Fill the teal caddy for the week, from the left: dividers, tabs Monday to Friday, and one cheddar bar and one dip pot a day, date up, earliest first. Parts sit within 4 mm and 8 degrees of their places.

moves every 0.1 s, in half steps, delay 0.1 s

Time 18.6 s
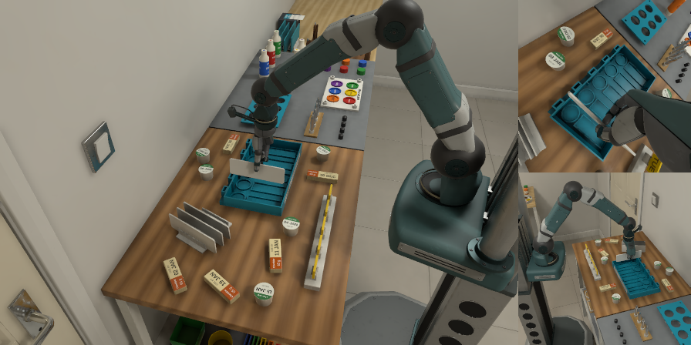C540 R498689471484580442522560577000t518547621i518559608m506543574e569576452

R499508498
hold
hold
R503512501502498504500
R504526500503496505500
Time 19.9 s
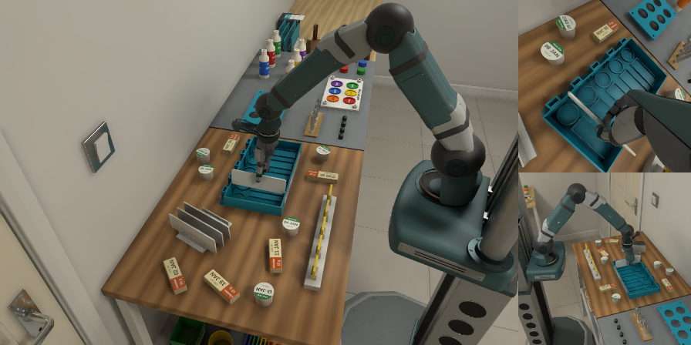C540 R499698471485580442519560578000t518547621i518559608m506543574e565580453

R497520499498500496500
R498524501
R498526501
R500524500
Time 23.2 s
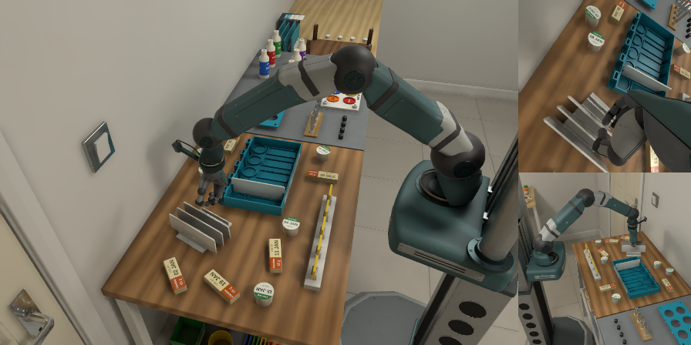C540 R462697439465580451547560565001t517534606i518557608m506544575e547595438

hold
Rm500500501
Rt501499506
Rt501506507
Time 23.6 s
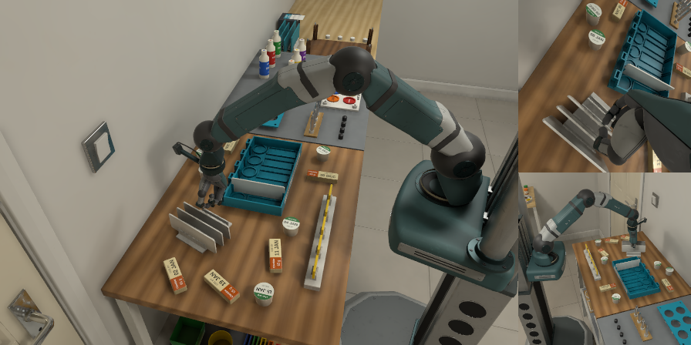C540 R462697439465580451547560565000t518536608i519558608m506544574e547595438

Rt501506506
Rt499506506
Rt499504505
Rt499502505
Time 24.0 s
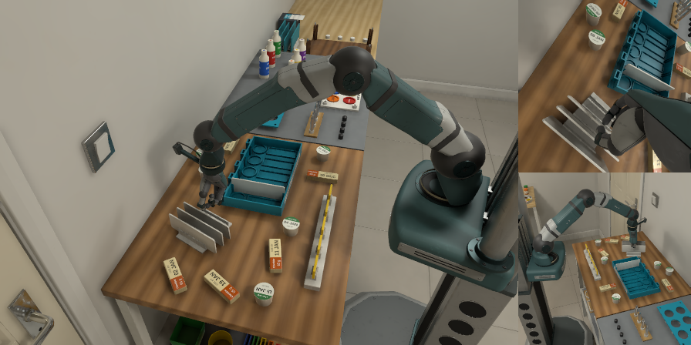C540 R462697439465580451546560565000t518542617i519558608m506544574e547595438

Rt500500504
Rt500498503
Rt499497503
hold
Rt499498502
Rt500498501
hold
R500502500t500499501
R501512502500500500500
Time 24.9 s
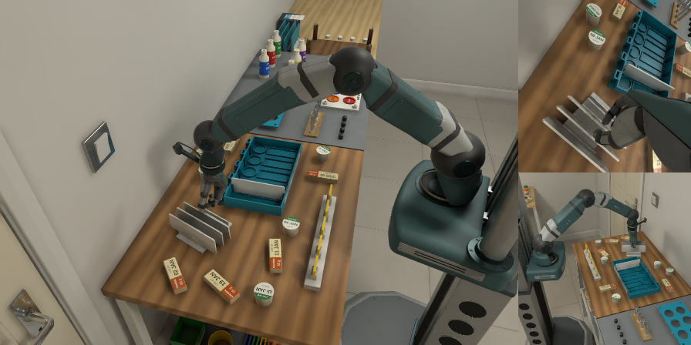C540 R462697439465580451546560565000t517538623i519558608m506544574e547595438

R501522502
R503528501t500499500
R502528499
R499526498
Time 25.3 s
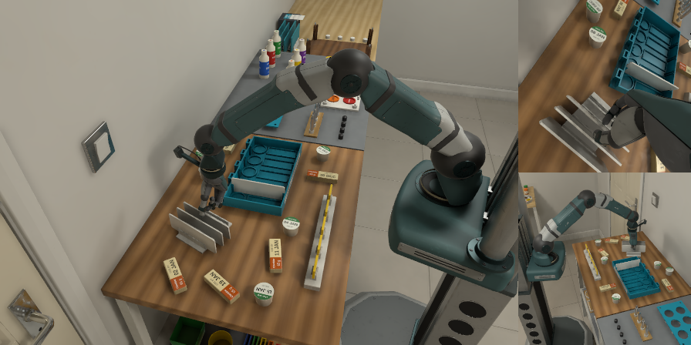C540 R462702439465580451547560565000t516537624i519558608m506544574e545597438

R499522498
hold
hold
hold
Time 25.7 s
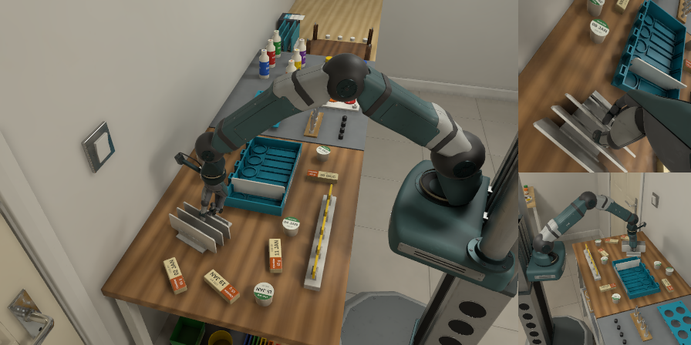C540 R462705439465580451547560565000t516537624i519558608m506544574e544598438

R500500500
Rt501485501
Rt500492501
Rt501515497
Rt500524494
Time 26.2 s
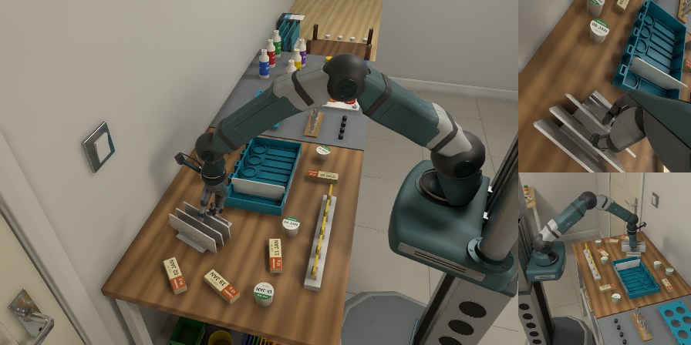C540 R462705439465580451546560565007t517529625i519558608m506544574e544598438

Rt502523494
Rt502511497
Rt502510496i500499500
Rt502508496
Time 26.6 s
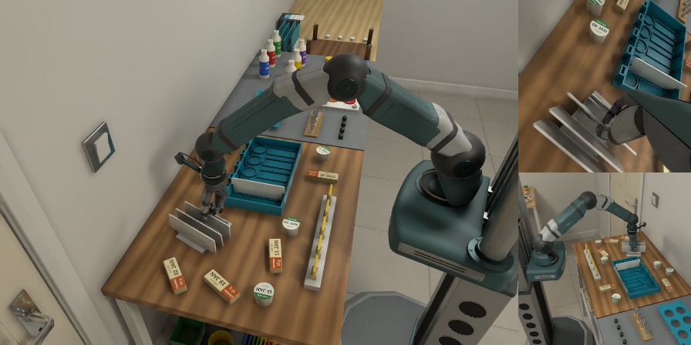C540 R462705439465580451546560565000t517548621i518560608m506544574e544598438

Rt501506497
Rt501504498
Rt501504498
Rt501503498
hold
R500498500
R500486500
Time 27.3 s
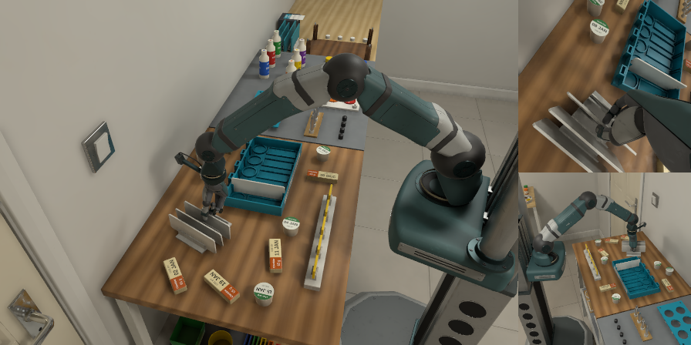C540 R462705439465580451546560565000t517547621i518559608m506544574e544598438

R501470502
R501452502
R501436502
R501422502
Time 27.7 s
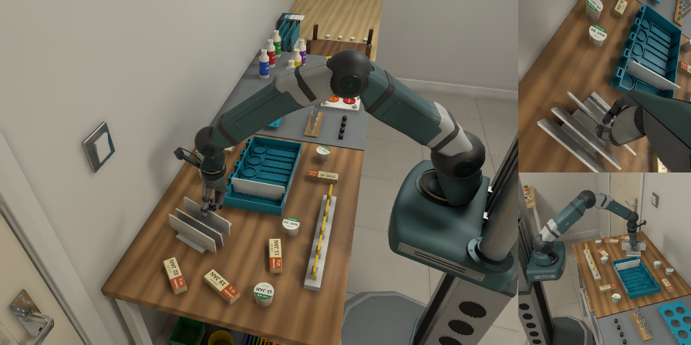C540 R462698439465580451546560565000t517547621i518560608m506544574e547594438

R505418506
R524432528500494500500
R544454554500488500500
R560478575500484500500
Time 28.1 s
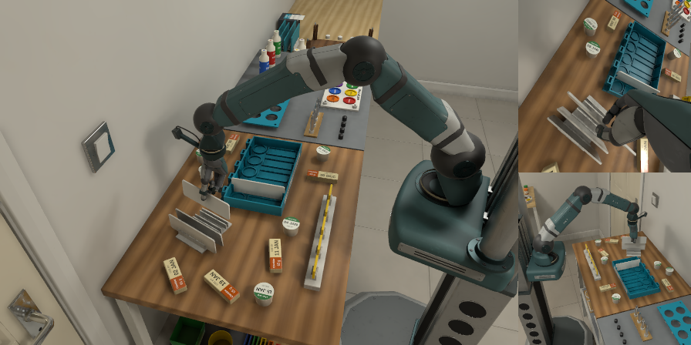C540 R465683443466580450545560566000t517547621i518560608m506544574e555586440

R568492582499482498500
R572500584499482498500
R570500585500482500500
R571500587500482500500
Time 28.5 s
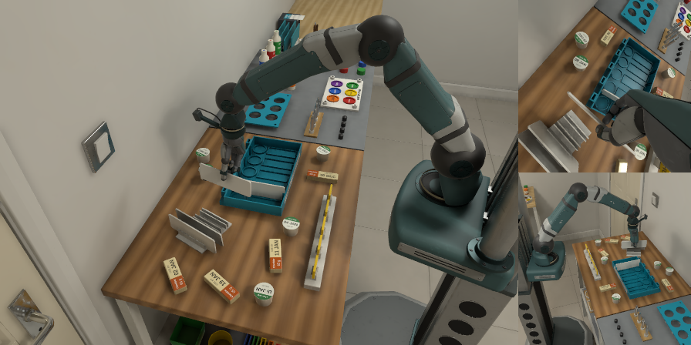C540 R479682460473580446536560571000t517547621i518560608m506544574e563579447

R570500585500482500500
R572500584499482498500
R568504582499482498500
R560518570500484500500
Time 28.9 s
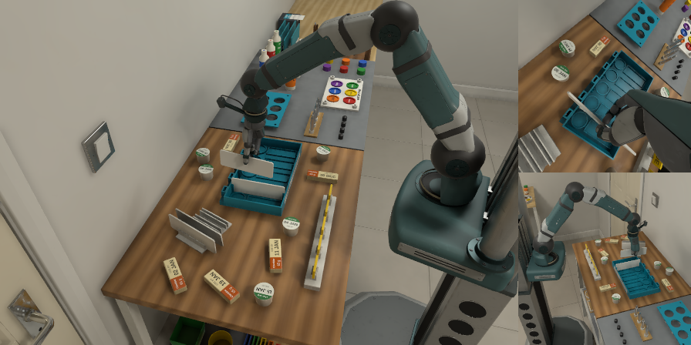C540 R494681477480580443527560575000t517547621i518560608m506544574e570576454

R546534557500488500500
R527542533
R511538512500498500500
R502522499
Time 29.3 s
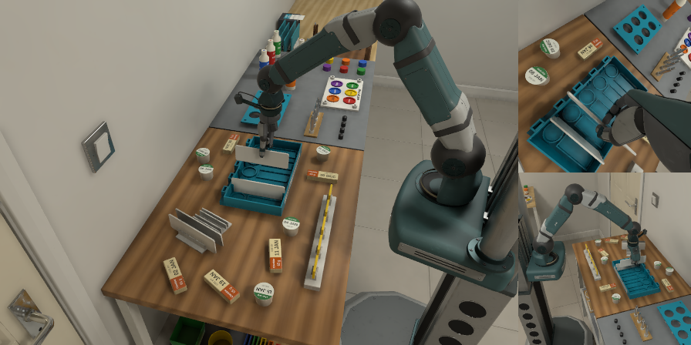C540 R502688487484580442521560577000t517547621i518560608m506544574e570578458

R499508498
hold
hold
R504512498502500504500
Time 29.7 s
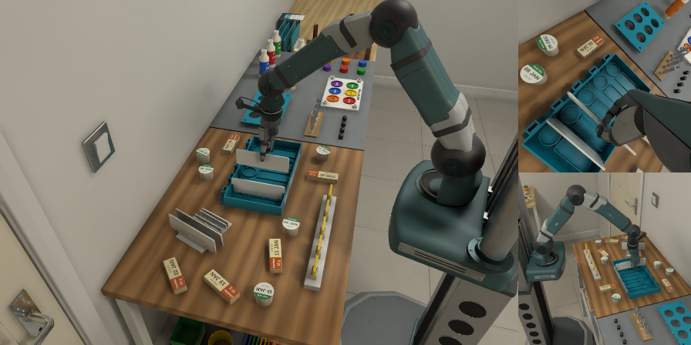C540 R502690487484580442521560577000t517547621i518560608m506544574e570578459

R506524499504498507500
R506530499504498507500
R504526500
R502520499501500502500
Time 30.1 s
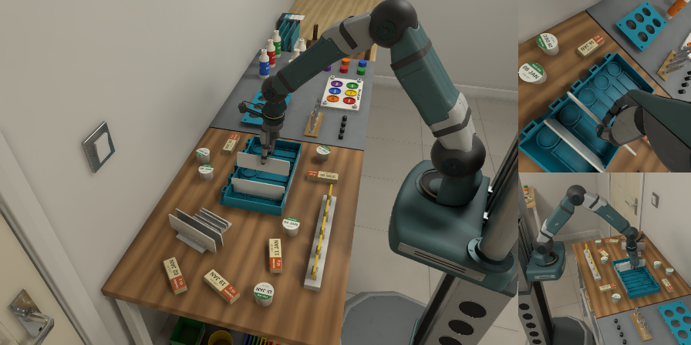C540 R503695487482580444518559579000t517547621i518560608m506544574e569579459

R502514499
R502510499499500498500
R503508501497500495500
R498512501496500493500
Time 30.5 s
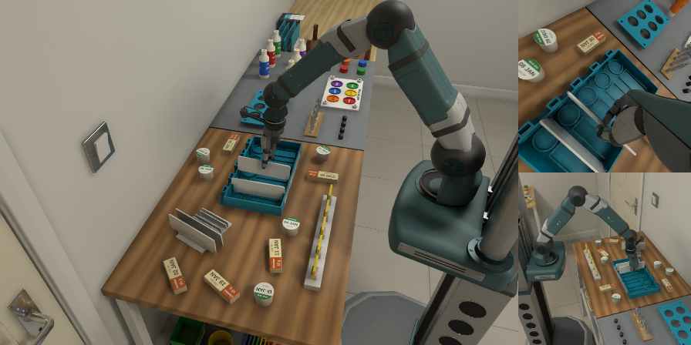C540 R503698486482580443518559578000t517547621i518560608m506544574e568580460

R497516499497500495500
R497520499498500496500
R500524500
R500526500
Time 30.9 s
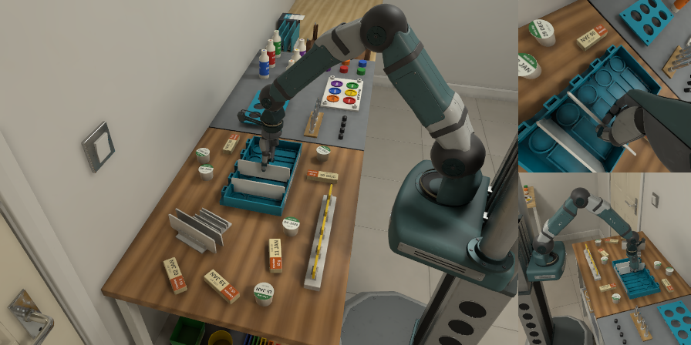C540 R503701486485580442521560577000t517547621i518560608m506544574e565583461

R500522500
R500514500
hold
hold
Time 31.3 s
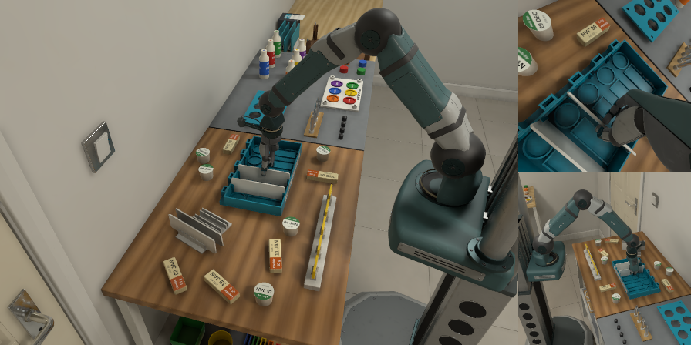C540 R503705486485580442521560577000t517547621i518559608m506544574e564584462

Rt508490504i500499500
Rt507482506i500499500
Rt507479505i500501500
Rt499495501i500501500
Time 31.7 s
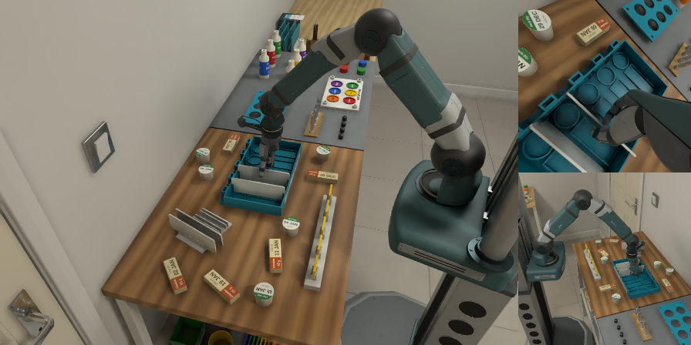C540 R503705486485580442521560577005t524531626i518559608m506544574e564584462

Rt494506499
Rt493510498
Rt495507499
Rt497504499
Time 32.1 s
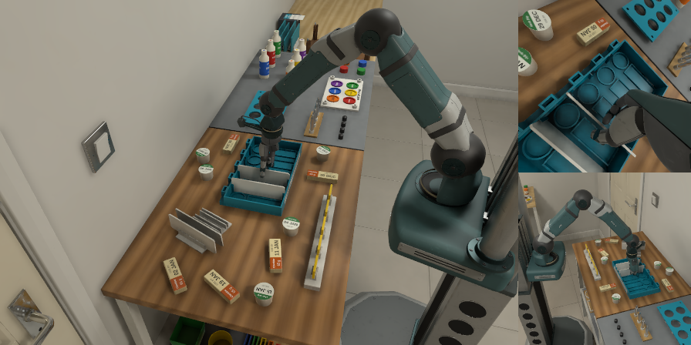C540 R503705486485580442521560577000t518537625i518560608m506544574e564584462

hold
hold
R500484500t499474501i500498500
R498466501t500475495
R495442496500502500500t500482486
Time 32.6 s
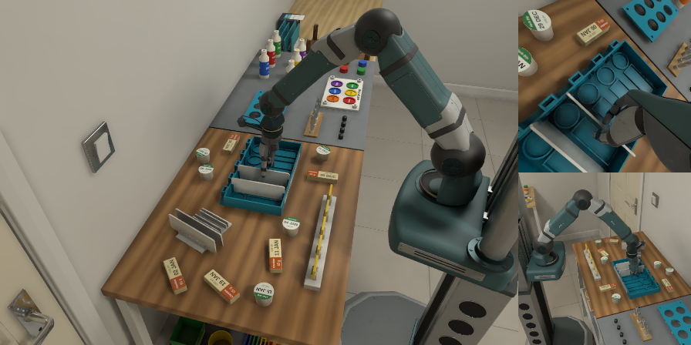C540 R503703486485580442521560577009t516527626i518559608m506544574e565583461

R487430484500504500500t500494482
R464444458500508500500t500500487
R443470430500512500500t500507493
R428490416500516500500t501508498
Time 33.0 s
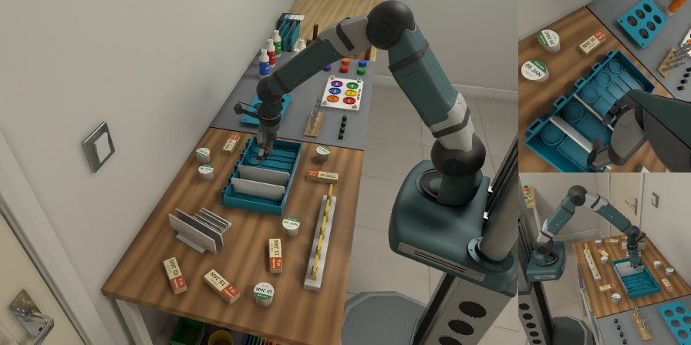C540 R498692481482580442524560576018t517518608i518558608m506544574e567579455

R427496412500516500500t501513499
R428500414500516500500t501512500
R428500414500516500500t500502499i500498498
R427500412500518500500t500502497i501494496m500500498
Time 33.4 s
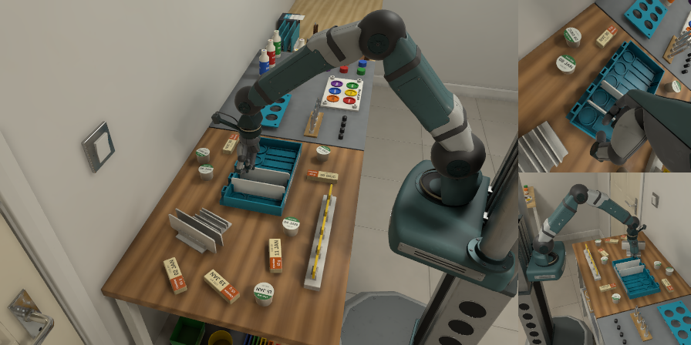C540 R483691463476580445533560573004t518532607i518558608m506544574e559583448

R428500411500518500500t500502500i500501500m500500501
R429500413501516502500t500503501m500500501
R428502416501516502500t500503501
R432508418500516500500t500502499i500497499m500500499
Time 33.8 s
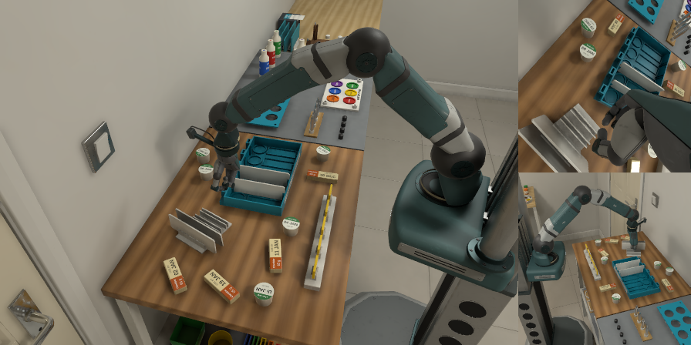C540 R468691445469580448541560569002t517534606i519558607m506544574e551590439

R439518426500514500500t501506496i501493496m500500497
R461528452t500501500i500501500m499500500
R484532482501504502500m500500501
R497522499
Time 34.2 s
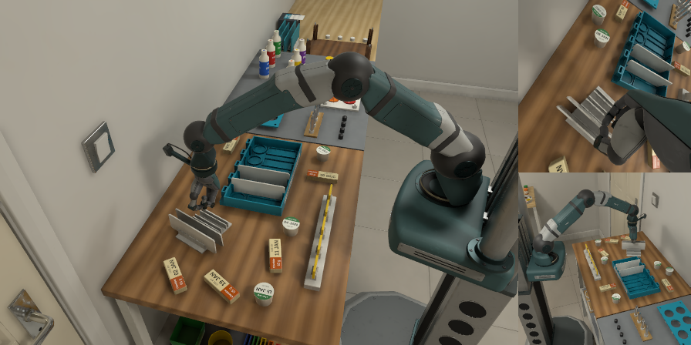C540 R457695432466580451547560565000t518537605i519555606m506544573e544598435

hold
hold
hold
hold
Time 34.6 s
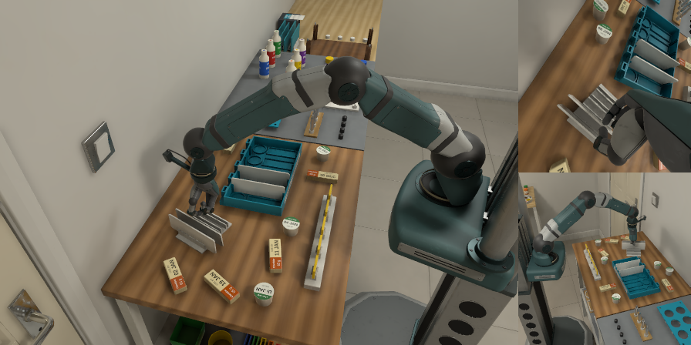C540 R457697432465580451547560565000t518536606i519558607m506544574e544598435

hold
Rt501506507
hold
Rt500506506
R500500500500500500500t500505506
